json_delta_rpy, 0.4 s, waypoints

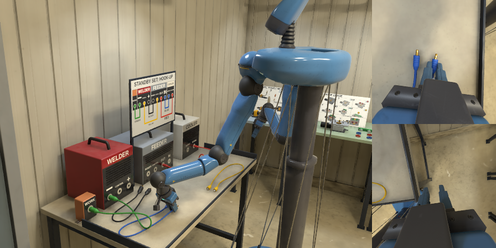R 407 -399 982, 33 9 -94, 26 -97 0, 26. L 251 549 857, 6 -49 -87, -99 -12 0, 13. Base. Camera -758 1527 1713, 66 -69 -29, -72 -70 3

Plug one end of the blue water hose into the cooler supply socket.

{"right": {"position": {"x": 0.7, "y": -0.1, "z": 0.5}, "rotation": {"roll": 0.0, "pitch": 0.4, "yaw": -0.5}}, "left": {"position": {"x": 1.4, "y": -1.4, "z": 10.0}, "rotation": {"roll": 0.2, "pitch": 0.0, "yaw": 0.2}, "grip": 0.00}, "base": {"forward": -0.1, "left": 0.4, "turn_left": 0.0}}
